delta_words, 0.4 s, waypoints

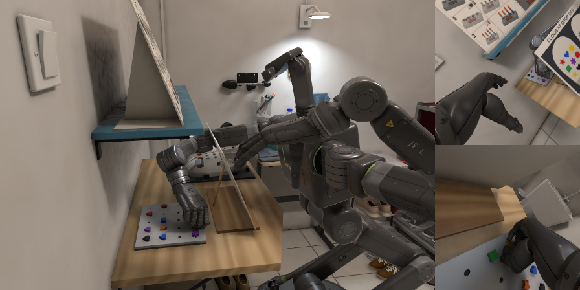R -72 506 808, -6 99 -8, 70 -2 -71, 3, tips 18 33 106, 19 58 107, 7 44 70, -10 40 62, -21 39 56. L 101 236 581, -26 96 9, 91 28 -31, 96, tips 15 12 123, 21 -106 124, 4 -106 125, -13 -107 122, -28 -104 102. Base. Camera 514, 0 29 96, 100 1 0

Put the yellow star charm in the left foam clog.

R left 3 up 15 away 5 tipaway 0 close 3t500502499i500497500m500500497r500501497l501501499 L right 0 tipaway 0 B500500500
